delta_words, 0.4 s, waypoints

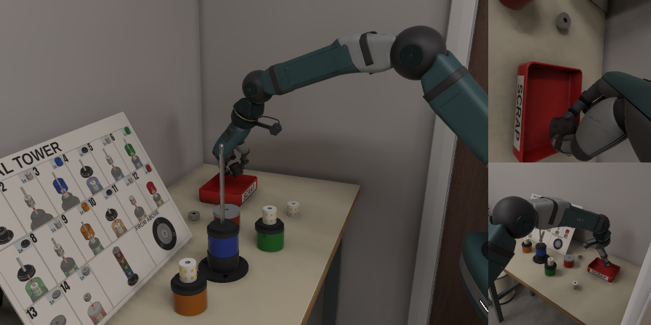R -20 435 1161, 20 84 50, -90 37 -25, 10, tips 14 29 124, 16 65 125, 6 45 63. Camera 506, 0 34 94, 100 0 0

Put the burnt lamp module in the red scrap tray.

R left 12 down 11 near 6 tipaway 3 cw 7 tipleft 15 close 10t502514497i502484495
